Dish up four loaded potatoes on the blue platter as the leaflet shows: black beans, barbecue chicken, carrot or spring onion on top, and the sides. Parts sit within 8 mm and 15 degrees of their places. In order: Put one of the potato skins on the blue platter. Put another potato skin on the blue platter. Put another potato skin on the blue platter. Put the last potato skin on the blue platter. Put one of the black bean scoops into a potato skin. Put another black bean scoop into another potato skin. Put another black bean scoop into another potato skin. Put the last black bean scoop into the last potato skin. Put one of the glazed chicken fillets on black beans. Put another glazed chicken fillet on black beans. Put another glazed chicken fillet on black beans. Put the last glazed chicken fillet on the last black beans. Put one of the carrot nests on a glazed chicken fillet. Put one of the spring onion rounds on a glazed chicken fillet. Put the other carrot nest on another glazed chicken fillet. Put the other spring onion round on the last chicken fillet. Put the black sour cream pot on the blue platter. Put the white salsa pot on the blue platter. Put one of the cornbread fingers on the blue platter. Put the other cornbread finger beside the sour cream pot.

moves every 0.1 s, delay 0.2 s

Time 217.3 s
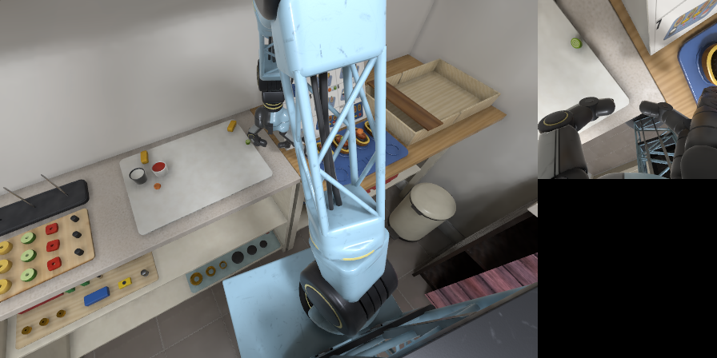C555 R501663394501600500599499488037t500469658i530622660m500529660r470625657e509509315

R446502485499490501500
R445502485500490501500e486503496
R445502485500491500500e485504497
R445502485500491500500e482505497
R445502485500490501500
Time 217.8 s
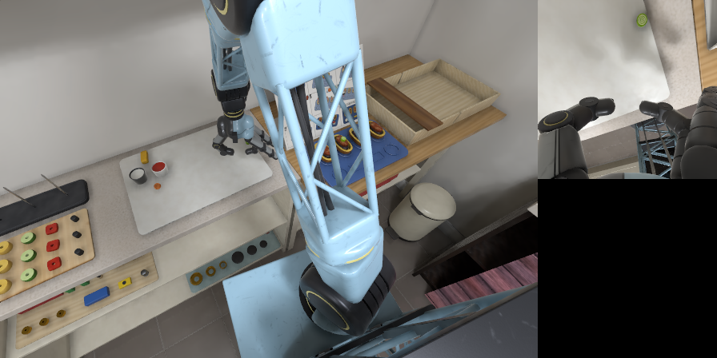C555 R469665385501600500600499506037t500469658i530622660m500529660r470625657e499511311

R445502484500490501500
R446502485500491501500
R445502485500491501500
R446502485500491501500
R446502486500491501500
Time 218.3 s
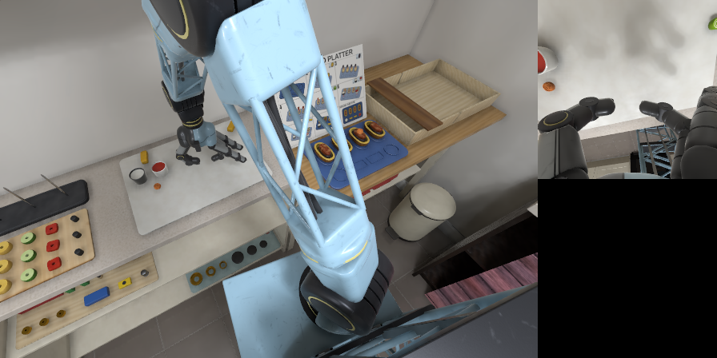C555 R444666378501600500598499522037t500469658i530622660m500529660r470625657e490514310

R445502485500490501500
R445503485500490500500
R447505485500491500500
R453507487500492501500
R461509490500494501500
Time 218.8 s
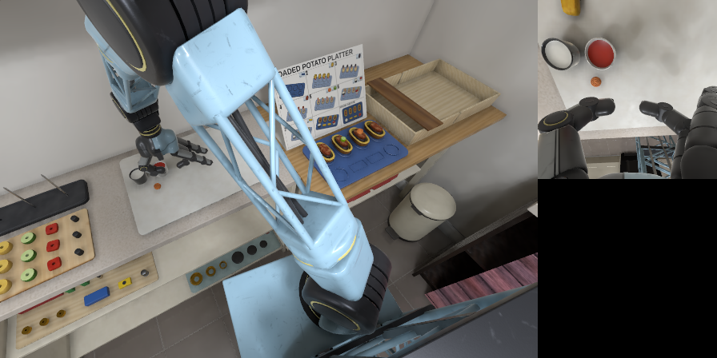C555 R415667371501600500592499538037t500469658i530622660m500529660r470625657e477520309

R474510493500496501500
R484511495500497501500
R494507498
R499503500
hold
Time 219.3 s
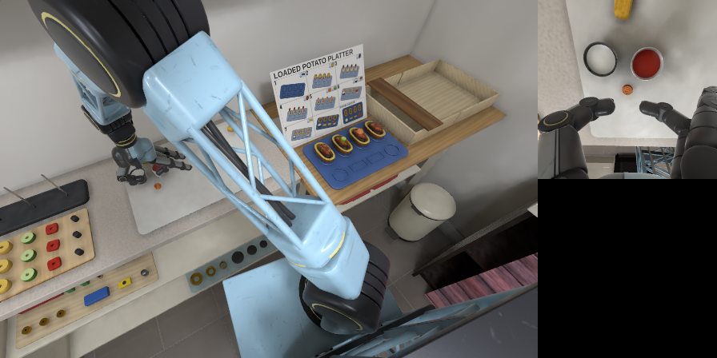C555 R400672366501600500589499546037t500469658i530622660m500529660r470625657e467527309

hold
hold
R501508501t500501500i500503497m500499500r500499501
R500517502t500503499i500501499m500496499r500496504
R500527502t500501500i500503497m500499500r500500501
R500529502t500503499i500502498m500497499r500497502
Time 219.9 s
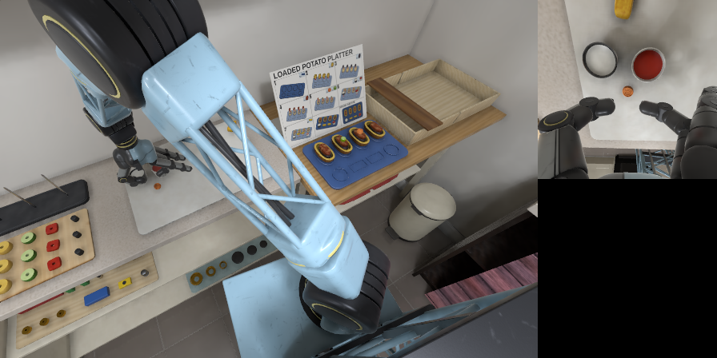C555 R400675367500600500589500546036t500469658i530621660m500528660r470625657e466528310

R501524501t500502501i500504496m500498501r500501499
R500515500t500504501m500496501r500502498
R500507500m500496501
R500502500t500504500m500495500
Rt500504500m500495500
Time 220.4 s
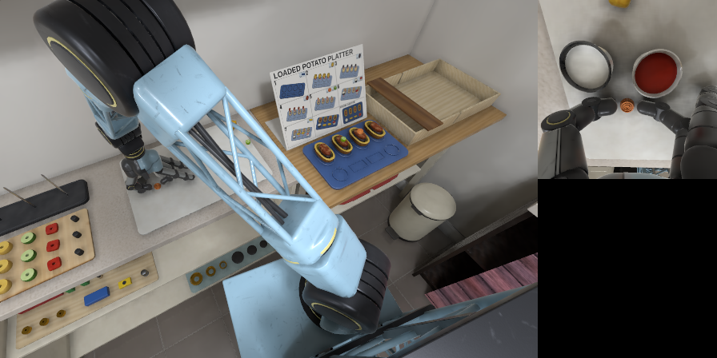C555 R400686367500600500589500546027t500473658i530620661m500524660r470621660e461534314

Rm500495500
Rt500504500m500495500
Rt500500499i500504496m500498499
Rt500501498i500502498m500495497r500500499
Rt500503497i500497502m500493496r500496504
R500499500i500494505r500492506
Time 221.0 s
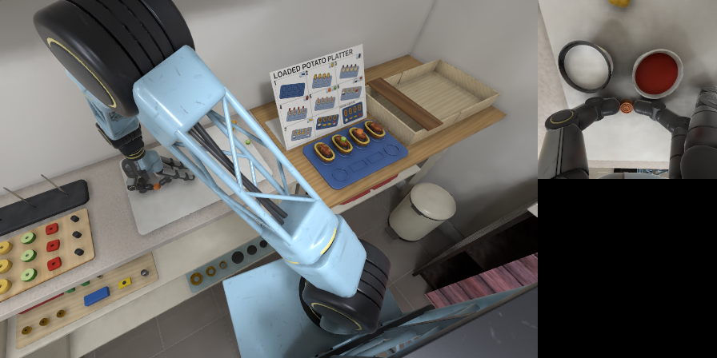C555 R400686367500600500589500546020t500476659i530620661m500519661r470622660e461534314

R500491500t500505498i500493505r500492506
R500483499i500494505r500492506
R505472501t500504499i500495503m500495498r500492505
R512465503500502500500t500503499i500494504r500493504
R528466507500506500500
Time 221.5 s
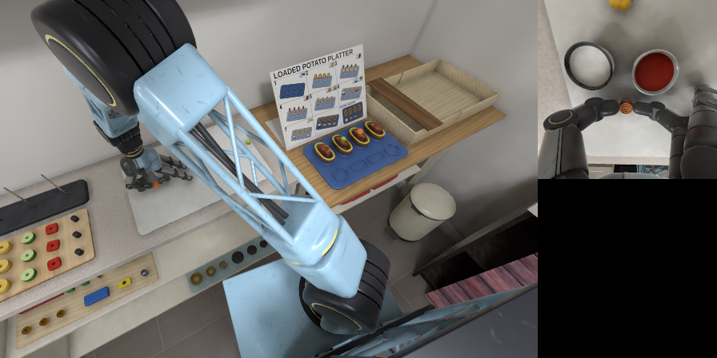C555 R400682367500600500589500546018t500476658i530611668m500518659r470611668e464530312

R543474510499509500500i500495503r500494503
R554485513499510500500i500498501r500494503
R557491514500510500500
R557496513500511499500i500499500r500496502
R557497513499511499500r500498501
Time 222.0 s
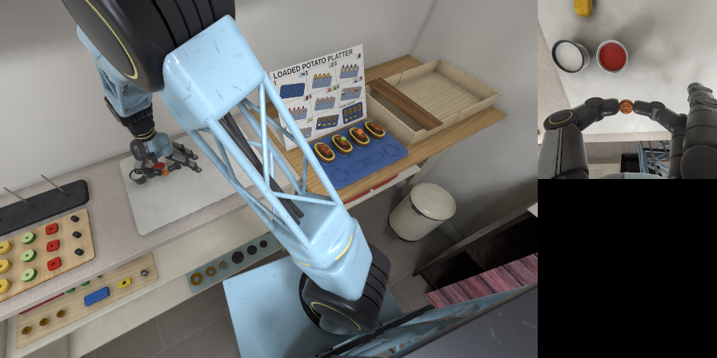C555 R419668372499600500594501535018t500476658i530604672m500518660r470601673e478519309

R557498514499511499500i500498501
R557498514500511500500i500497501
R558498514500511499500
R557497514500511499500
R557497514500511499500
